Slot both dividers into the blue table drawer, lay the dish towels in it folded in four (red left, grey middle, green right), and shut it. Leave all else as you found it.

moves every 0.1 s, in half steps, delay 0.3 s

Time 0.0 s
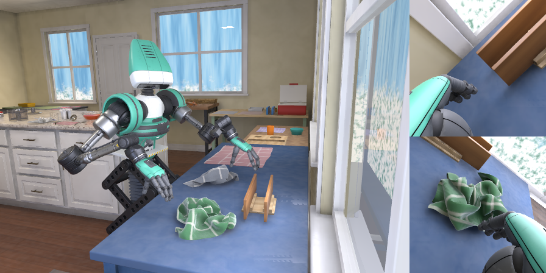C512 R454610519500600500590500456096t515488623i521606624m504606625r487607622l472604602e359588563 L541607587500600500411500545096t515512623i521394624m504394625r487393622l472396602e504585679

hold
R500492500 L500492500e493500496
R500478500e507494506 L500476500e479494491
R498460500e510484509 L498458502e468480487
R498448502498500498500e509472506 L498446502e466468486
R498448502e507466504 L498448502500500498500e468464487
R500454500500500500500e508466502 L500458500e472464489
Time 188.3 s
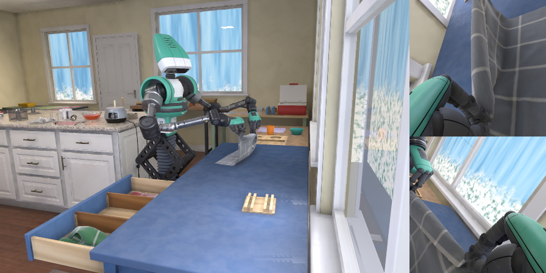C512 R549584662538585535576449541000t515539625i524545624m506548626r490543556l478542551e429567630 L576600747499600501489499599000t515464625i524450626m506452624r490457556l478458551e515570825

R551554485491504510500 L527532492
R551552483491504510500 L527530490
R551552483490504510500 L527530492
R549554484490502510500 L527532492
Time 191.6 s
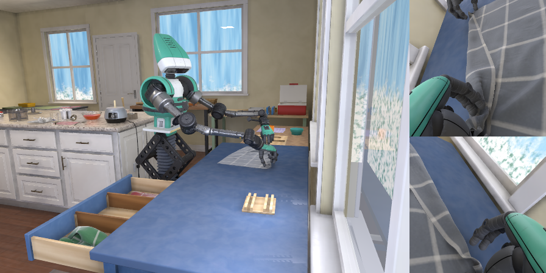C512 R584621651518597514587478543045t515517624i525576625m506578625r490541562l478539557e476566652 L596621741500600501488499599044t515484624i524424626m506425625r490459563l478461556e523569804

R491440502r500500502l501500501 L495438503498502500500r500501501
R469436511498492502500 L483436513498508500500r500501501l501500501
R441446526497484503500r500499501e443504452 L472448524500516500500
R420468535495478503500e433508452 L464470533500522502500
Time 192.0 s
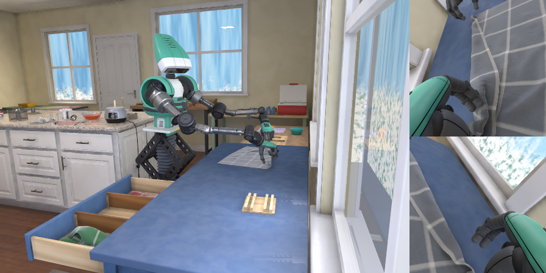C512 R584614651518597514587478543048t515515624i524578626m506579625r490541564l478539559e475565650 L595615741500600500488500599048t515485625i523422625m506422625r490459565l478461559e523568806

R409488541495474505500 L461488536500526502500
R404498542492472506500 L458496540500528502500
R404498542492472506500 L458498540498528502500
R404498542494470507500 L458498540498528502500
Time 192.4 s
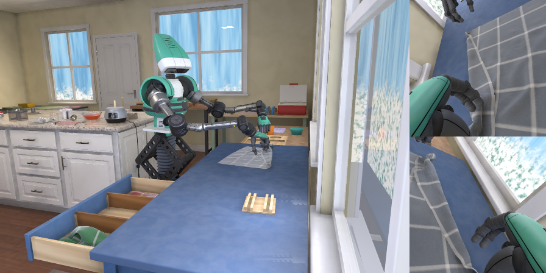C512 R571605656515598513582481554048t515515624i524578626m506578625r490540566l479539559e464566641 L589605746500600500501500600048t515485625i523422625m506422625r490460566l479461559e523567812

R404498544494470507500 L458498540500528500500
R404498542493472505500 L459498538500526500500
R404498542493472505500 L459498538500526502500
R404498542494472507500 L458498540500528502500
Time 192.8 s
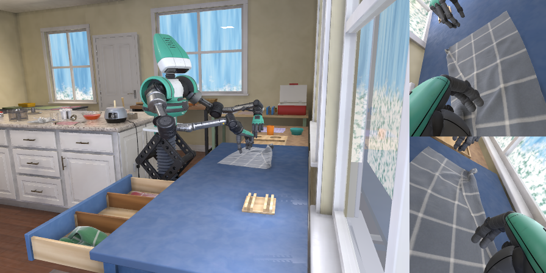C512 R550605665509599509570488571048t515515624i524578626m506578625r490540566l479539559e450567634 L580605755500600499522501598048t515485625i523422625m506422625r490460566l479461559e519568820

R406500542494472507500e453476479 L461502538500528502500
R420516535495476505500 L466518533500524502500
R437536527497480505500 L474534525500518502500
R463546516 L485544513
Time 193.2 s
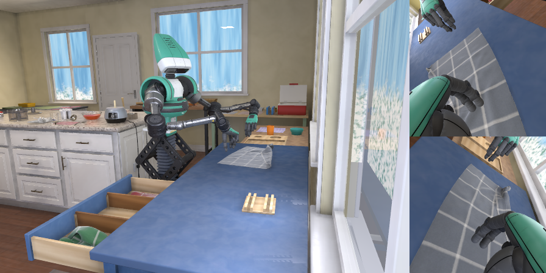C512 R530605673504600504555494584048t515515624i524578626m506578625r490540566l479539559e438564629 L571605763500600498541502591048t515485625i523422625m506422625r490460566l479461559e516569827

R488544506500496502500 L495544503
R500528500 L500528500500500500500
hold
hold
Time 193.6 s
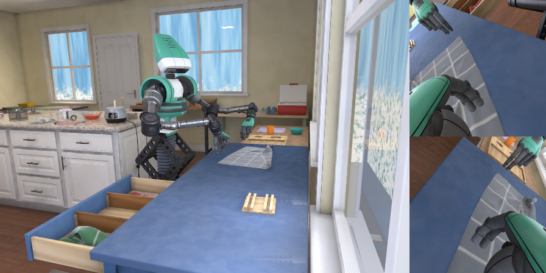C512 R519612678501600502545498589048t515515624i524578626m506578625r490540566l479539559e431562627 L566612767499600498550502586048t515485625i523422625m506422625r490460566l479461559e512570830

hold
hold
hold
R502498500
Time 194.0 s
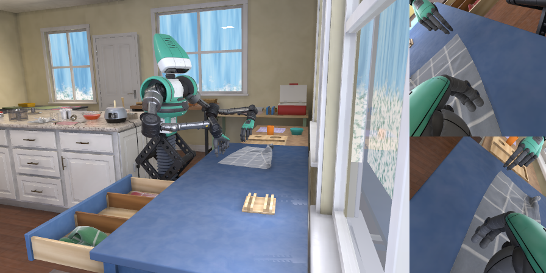C512 R519614678501600502544498590048t515515624i524578626m506578625r490540566l479539559e431563628 L566615767499600498551502586048t515485625i523422625m506422625r490460566l479461559e512571830

hold
hold
R500500500
hold
R500502500 L500502500
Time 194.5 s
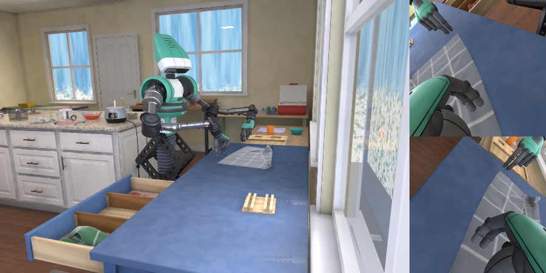C512 R519614678501600502544498590048t515515624i524578626m506578625r490540566l479539559e431563628 L566614767499600498550502586048t515485625i523422625m506422625r490460566l479461559e512571830

R500512500 L504514499500504500500
R500526498 L510526500500508500500
R502532498500498500500 L514532501500508500500
R502532498 L514532501500508500500
R500528498500498500500 L512530501502508498500
R500526498 L510528500502508498500
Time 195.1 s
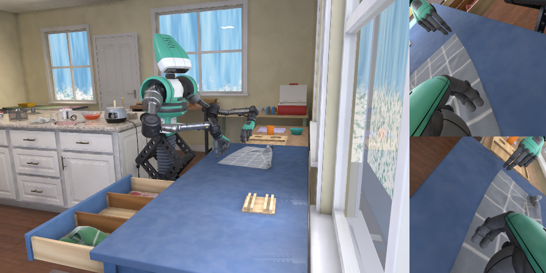C512 R519618678501600502544498590048t515515624i524578626m506578625r490540566l479539559e431565629 L568618767499600498553502584048t515485625i523422625m506422625r490460566l479461559e513571827

R500518500 L506518501
R500510500 L500510500
R500504500 L500506500
R500504500 L500506500
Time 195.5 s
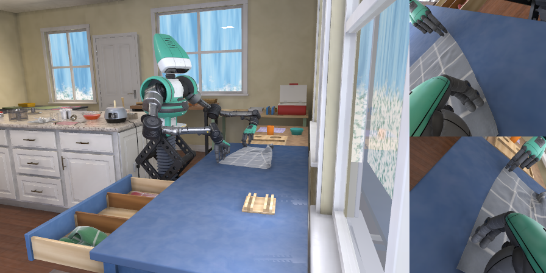C512 R520623677501600502543498590048t515515624i524578626m506578625r490540566l479539559e432567630 L570624767499600499558501582048t515485625i523422625m506422625r490460566l479461559e515572823

R500504500 L500506500
R500506500
hold
L500506500
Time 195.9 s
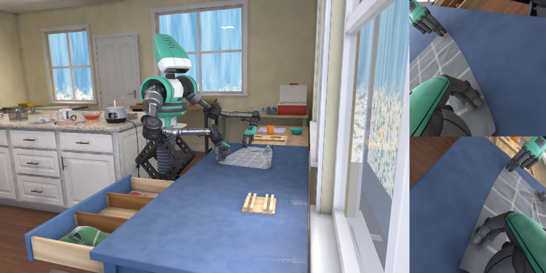C512 R520625677501600502543498590048t515515624i524578626m506578625r490540566l479539559e432567630 L570626767499600499558501581048t515485624i523422625m506422625r490460566l479461559e515572823

hold
Lt499499500i501500501
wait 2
R501506504t500505500i500495500m500495500 L497506497t500495500i500505500m500505500
R503506507 L493506494i500506500
R504506509i500495500 L494506492t500495500i500506500m500505500
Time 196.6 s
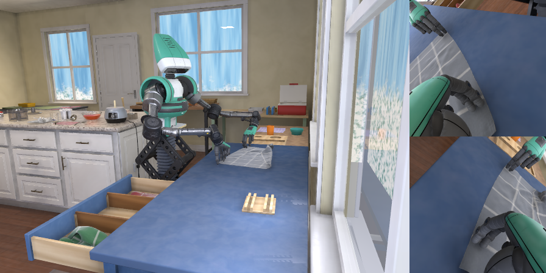C512 R520625677501600501543498590048t515515624i524578626m506578625r490540566l479539559e432568630 L570626767499600499558501581048t515485624i524422626m506422625r490460566l479461559e515572823

R504506511i500494500m500495500 L495506493t500495500i500506500m500505500
R504506511i500494500 L495506495t500495500i500506500m500505500
R504506509t500506500i500494500m500495500 L495506495t500495500i500506500m500505500
R504506509i500494500m500495500 L495506495t500494500i500506500m500505500
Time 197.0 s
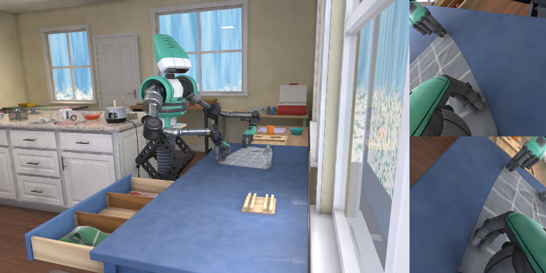C512 R520625678501600501543499590043t515515625i524573626m506574625r490540566l479539559e433568631 L570626766499600499558501581039t515482625i524428626m506427625r490460566l479461559e515572823

R504506509t500506500i500494500 L495506495t500494499i500506499m500505500
R502506509t500507500i500494500m500495500 L495508495t500494499i500506499m500505500
R503506507t500508499i500494499m500495500 L497506495t500494500i500506500m500505500
R504506509t500508499i500494499 L495506495i500504500m500505500
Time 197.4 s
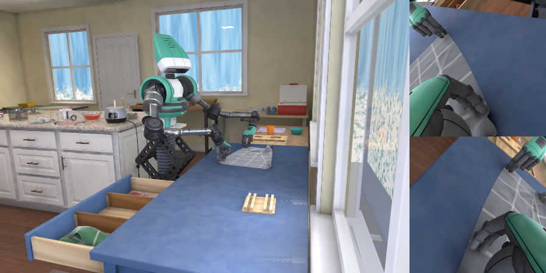C512 R521625680501600501543499590036t515516625i524566626m506567625r490540566l479539559e434569631 L569626765499600499558501581029t515478625i524435626m506433625r490460566l479461559e514573822

R504506509t500508499i500494500m500495500 L495506495t500495500i500504500m500505500
R505506507t500507500m500495500 L497506495t500493500i500505500m500505500
R503506507i500496500 L495506495t500492499m500505500
R503506507t500506500i500495500m500495500 L495506495t500491499i500505500m500505500
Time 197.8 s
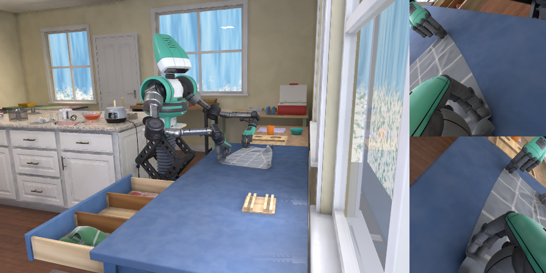C512 R522625681501600501543499590026t515519624i524559625m506562625r490540566l479539559e434569632 L568626764500600499558501581020t515475625i524441625m506439625r490460566l479461559e514573822

R503506507t500508500i500495500m500495500 L497508495t500492499i500506500m500505500
Rt501509499i500495500m500495500 L498506498i500505500m500505500
Rt501510499i500494499m500495500 L498506500t500494500i500506499m500505500
Rt500510499m500495500 Lt500494500m500506500
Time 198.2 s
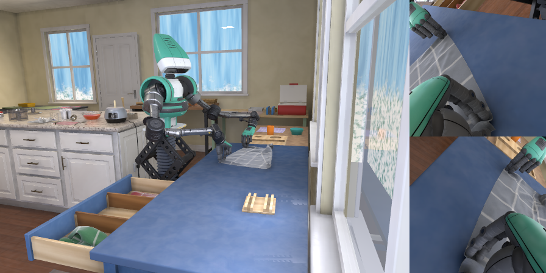C512 R522625683501600501543499590018t514522625i524553626m506556625r490540566l479539559e435570632 L567626762500600499558501581008t515469625i524446625m506445625r490460566l479461559e514573822

Rm500495500 Lt500493500
Rt500508500m500495500 Lt501490497i498505498m499504498
Rt500508500 Lt503473490i495512495m498512493r500500498l500500498
Rt500509499 Lt505459480i493518491m497519488r500500497
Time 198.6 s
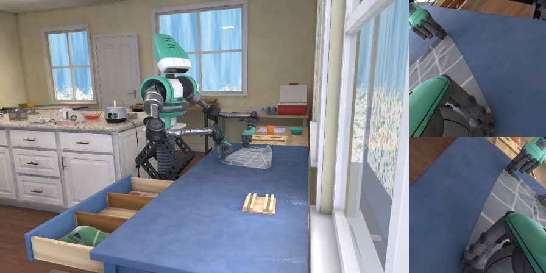C512 R522625683501600501543498590005t515529625i524548625m506550626r490540566l479539559e435570632 L567625762500600499558501581000t515466626i525451625m507450626r490460566l479461559e514574822

Rt500511499 Lt506456476i493521489m497521487l501500497
Rt500512499 Lm496520487r500500497
Rt501515496i498495498m499494497 L500508502500500502500r500500497l501499498
Rt503531487i495489495m498487492r500501498l500500498 Ll500500498
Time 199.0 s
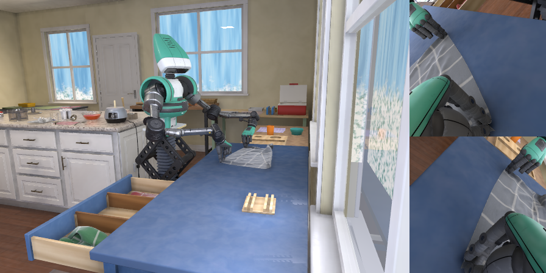C512 R522625683501600501543498590001t515532626i524547625m507548626r490540566l479539559e435570632 L567625762500600499558501581000t515464625i523452625m508451626r490460564l479461558e514574822

Rt506543477i493483491m497480487r500500497 Lr500500497l500500498
Rt506544475i493481490m497480486l501500497 Ll500500498
Rt507543476r500500497 Lr500499497l500499498
Rr500500497l501501498 Ll500499498
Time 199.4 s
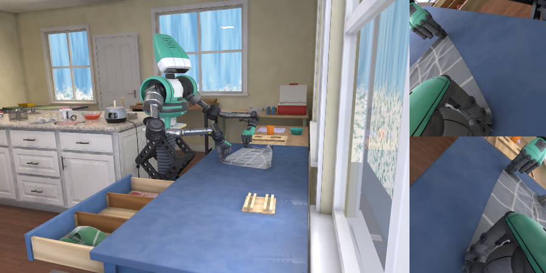C512 R522625683501600502543498590000t514536625i522547625m506548626r490540565l479540558e435570632 L567625762499600499558501581000t515463625i524453625m506452625r490460561l479460555e514574822

Rl500500498 Lm497520487r500499498l500499498
Ri493483491r500500497l500500498
R500506500l500500498 Lr500499499l500499499
R500504500500500502500r500501497l500501498 Lt505457476
Rl500501498 Lr499499499
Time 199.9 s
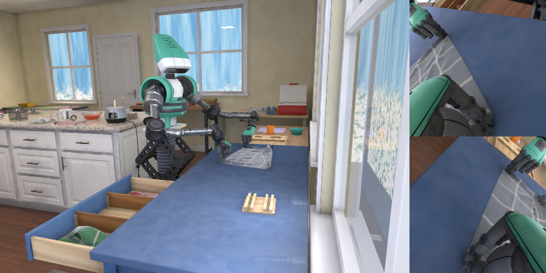C512 R522625683501600502543498590000t514537625i523545624m506548626r490540560l479540554e435570632 L567625762499600499558501581000t515463625i524453625m506453625r490459557l479459552e514574822

Rr500501498l500501498 Lr499499499
Rr500501498 Li493519490
Rl500501499 Lr500499499
Rr499501499
Rr499502499
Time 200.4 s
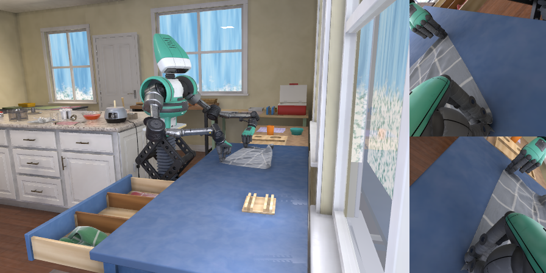C512 R522625683501600502543498590000t514538625i523545624m506548626r490541557l478541552e436570633 L567625762499600499558501581000t516463625i524453625m507453625r490458556l478458551e514574822

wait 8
R500500498 L500504502
R500484498 L500486502
R500464498 L500466502
R500448498 L500450500
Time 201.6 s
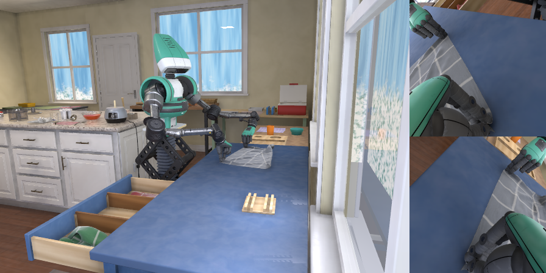C512 R522625683501600502543498590000t514538625i523545624m506548626r490543556l478542551e436570633 L567625762499600499558501581000t516463625i524453625m507453625r490457556l478458551e514574822

R498442498 L498442500500498500500
R501434494500504500500 L494432499500490500500
R503424488500508500500 L491424496500482500500
R504414484500510502500 L487414493500476500500
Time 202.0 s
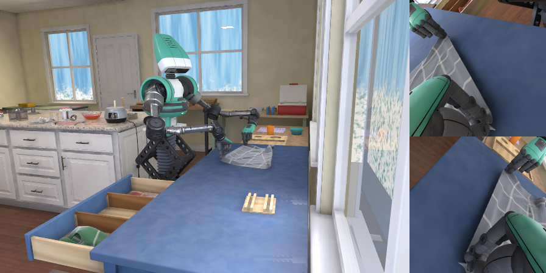C512 R523618683501600502543498590000t514538625i524545624m506548626r490543556l478542551e436568631 L567620762499600499558502581000t516463625i524453625m507453625r490457556l478458551e514572824

R504408480500512502500 L484406490500470500500
R507406479500514502500 L482404490502468500500
R507404479500514500500 L482404490502468500500
R505404479498512500500 L484402490500468500500
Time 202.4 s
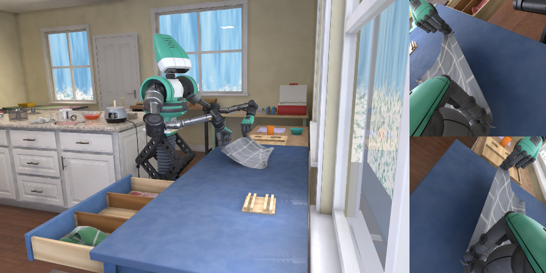C512 R523602681501600501547498588000t514539625i524545624m506548626r490543556l478542551e436563628 L565603761500600499548501588000t516463625i524453625m506453625r490457556l478458551e514570828

R505404479498512502500 L484402490500468500500
R505406479500514502500 L481404492500468502500t505457476
R507406479500514502500 L481404492500468502500
R502406480500514502500 L479404491502468500500
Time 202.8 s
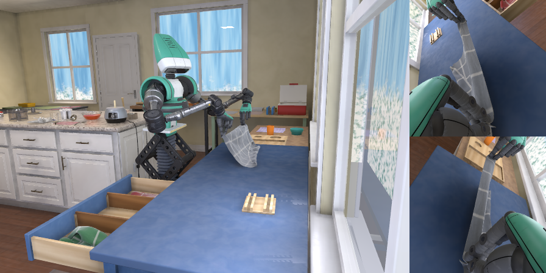C512 R524579676501600500557499582000t514539625i524545624m506548626r490543556l478542551e439555625 L561580758500600499523501597000t516463625i524453625m506453625r490457556l478458551e514565833

R498410483500514500500 L477406493502470500500
R484424490500510500500 L467422499500474500500
R469438499498508502500e494470490 L455440506500480500500
R457456509 L447458515
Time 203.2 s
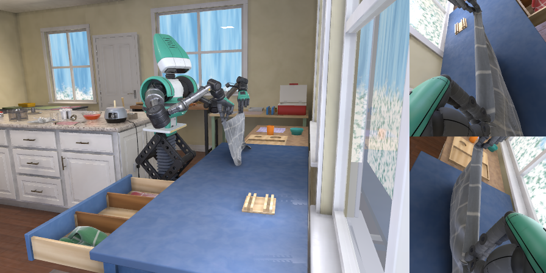C512 R525559672500600501565500576000t514539625i524545624m506548626r490543556l478542551e443549623 L557559757500600500500500600000t516463625i524452625m506453625r490457556l478458551e518559833

R447468515 L445470518
R443480518 L442480520
R445484518 L442484520
R451488518 L449486517e481480537
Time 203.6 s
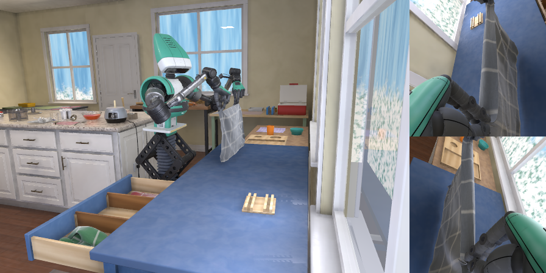C512 R520548671500600500569500573000t514539625i524545624m506548626r490543556l478542551e442545622 L548548758500600500488500599000t516463625i524452625m506453625r490457556l478458551e518556835

R458490515 L460490515e480470543
R475494509 L477494509e486480527
hold
hold
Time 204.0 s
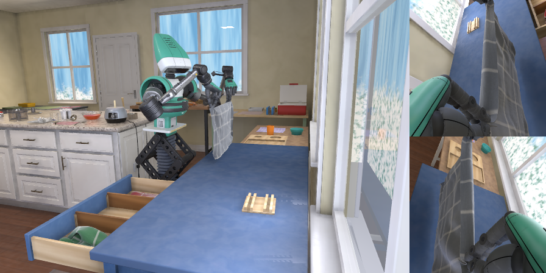C512 R508544675500600500569500573000t514539625i524545624m506548626r490543556l478542551e433541620 L537544761500600500488500599000t516463625i524452625m506453625r490457556l478458551e515553842

hold
hold
hold
hold
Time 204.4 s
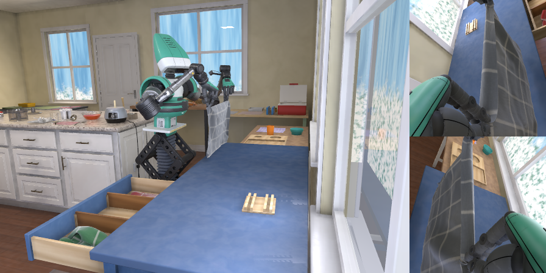C512 R505543676500600500569500573000t514539625i524545624m506548626r490543556l478542551e431540619 L534543762500600500489500599000t516463625i524452625m506453625r490457556l478458551e513551845

hold
hold
hold
hold
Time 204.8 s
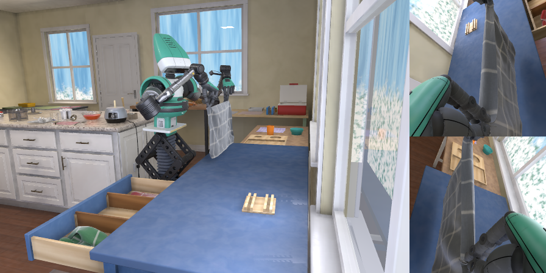C512 R505543676500600500569500573000t514539625i524545624m506548626r490543556l478542551e431540619 L534543762500600500489500599000t516463625i524452625m506453625r490457556l478458551e513551845

hold
hold
hold
hold
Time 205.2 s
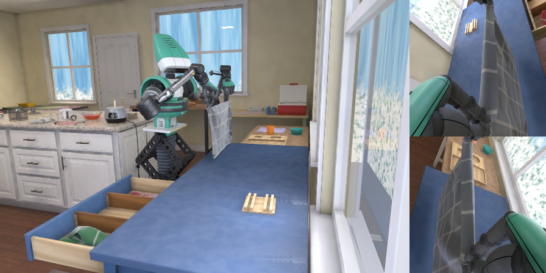C512 R505543676500600500569500573000t514539625i524545624m506548626r490543556l478542551e431540619 L534543762500600500489500599000t516463625i524452625m506453625r490457556l478458551e513551845

hold
hold
hold
hold
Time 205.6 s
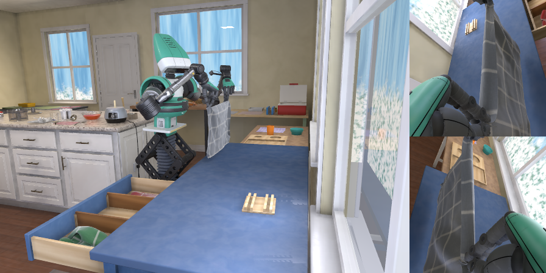C512 R505543676500600500568500573000t514539625i524545624m506548626r490543556l478542551e431540619 L534543762500600500489500599000t516463625i524452625m506453625r490457556l478458551e513551845

R516514493 L517514496
R534530487 L535530490
R552544481 L553544483
R565552478 L566552478500498500500
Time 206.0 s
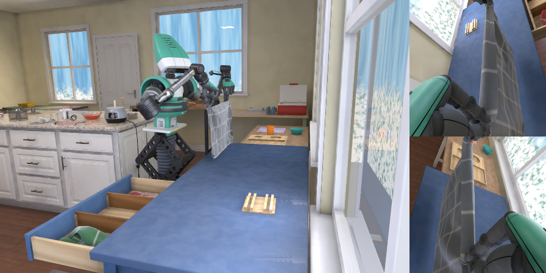C512 R505543676500600500568500573000t514539625i524545624m506548626r490543556l478542551e431540619 L534543762500600500489500599000t516463625i524452625m506453625r490457556l478458551e513551845

R574554474500500498500 L575554476
R578548473 L578548475
R578544473 L580544473
R578544473 L580544473
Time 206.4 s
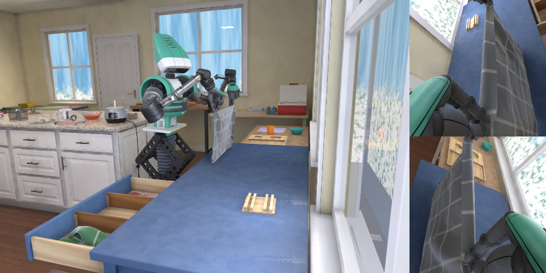C512 R515552673499600500568501573000t514539625i524545624m506548626r490543556l478542551e436545621 L544552759499600500488500599000t516463625i524452625m506453625r490457556l478458551e514554842

R576550472 L578550475
R574556474 L573556476
R569560475 L571562477
R567562476500502498500 L569562477
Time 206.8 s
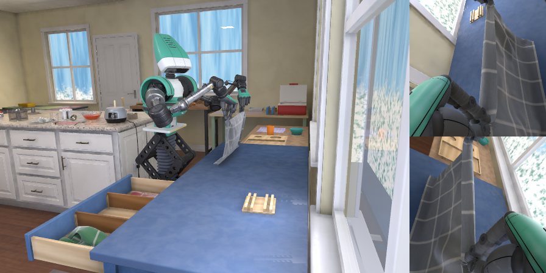C512 R532562667499600500568500573000t514539625i524545624m506548626r490543556l478542551e446551625 L560562754499600500488500599000t516463625i524452625m506453625r490457556l478458551e518558834

R567564476 L566564478
R565566476 L564566480
R565568478 L564568480
R562570479 L562570479
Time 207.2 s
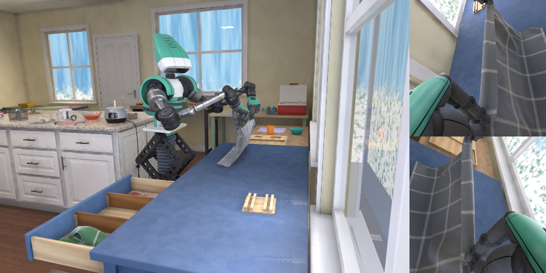C512 R547575662499600501568500573000t514539625i524545624m506548626r490543556l478542551e455556630 L576575749499600500488500599000t516463625i524452625m506453625r490457556l478458551e522561825

R558568478 L560568481
R556562480 L557564482
R545550484 L544552485
R531534489 L531536489
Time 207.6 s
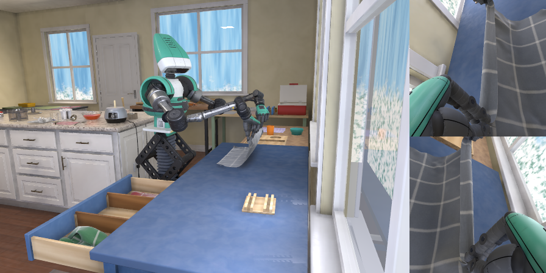C512 R562591657499600501569500573000t514539625i524545624m506548626r490543556l478542551e467559638 L591591744499600500488500599000t516463625i524452625m506453625r490457556l478458551e525562813

R514516493 L516516493
L504504499
R500498500 L500498502500500500500
R500498500
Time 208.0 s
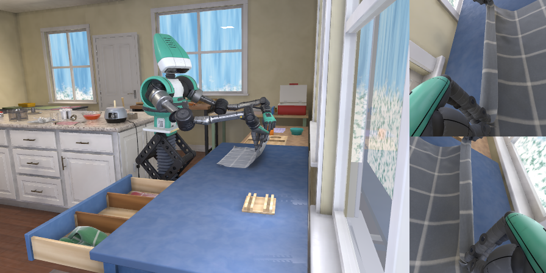C512 R570600655499600501568500573000t514539625i524545624m506548626r490543556l478542551e473559643 L599601741499600500488499599000t516463625i524452625m506453625r490457556l478458551e527561806

hold
hold
R496498501 L498498502
R480498506 L482498508
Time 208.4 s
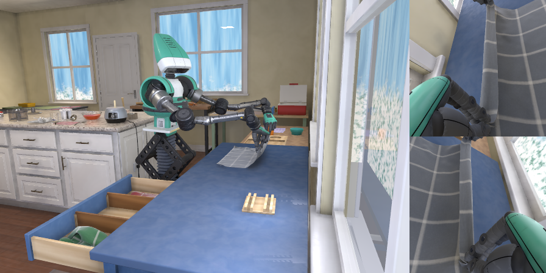C512 R571601655500600500569500573000t514539625i524545624m506548626r490543556l478542551e474559644 L599601741499600500488500599000t516463625i524452625m506453625r490457556l478458551e528561805

R458498513e458512470 L460498515
R438498521 L439498523500500498500
R422498525500500502500 L426498526
R418500528 L420500529
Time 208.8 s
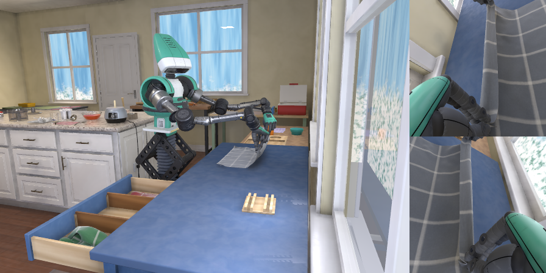C512 R569601655500600500569499573000t514539625i524545624m506548626r490543556l478542551e472560643 L598601741499600500488500599000t516463625i524452625m506453625r490457556l478458551e527562807

R418506528 L418506528
R420514527 L420514527
R420520527 L422520527
R422522525 L424524528e452500565
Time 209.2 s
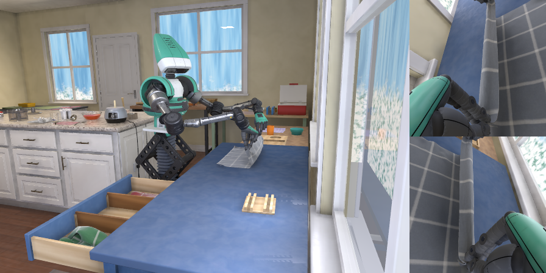C512 R555601660500600500569500573000t514539625i524545624m506548626r490543556l478542551e457563635 L584601746501600500488500599000t516463625i524452625m506453625r490457556l478458551e519568821

R426526526 L426528526
R431530523 L433532524
R438534521 L440536521
R442538520 L444538520500500500500
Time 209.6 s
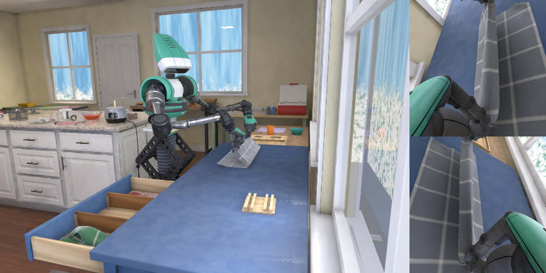C512 R538605665500600500569500573000t514539625i524545624m506548626r490543556l478542551e442564629 L567605752501600500488500599000t516463625i524452625m506453625r490457556l478458551e509570834

R447538517 L448538519
R464536512 L464538512
R484534507 L484536507
R500534500 L500534502
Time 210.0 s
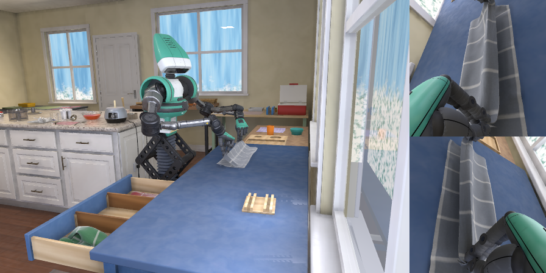C512 R525612670500600500569500573000t514539625i524545624m506548626r490543556l478542551e429562627 L554612756501600500488500599000t516463625i524452625m506453625r490457556l478458551e500569844

R507530495 L507530497
R505518497498500500500 L507518497
R500506498
hold
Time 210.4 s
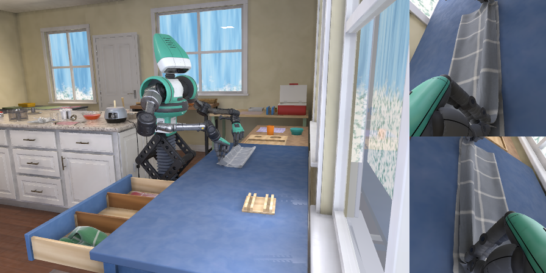C512 R520620672500600500569500573000t514539625i524545624m506548626r490543556l478542551e426562627 L549620758501600500488500599000t516463625i524452625m506453625r490457556l478458551e496570847

hold
R499498496t506540478i493484491m497481487 L501500504t504458477m497518488
R498500491t504524489i498497498m499494495r500499502l500499501 L504500509t502471486i497508496m499507493r500501502l500501501
R496500489t501490500i502520503m501521501r500498506l501499503 L504500511t499500497i501487501m500485500r500502507l500501503
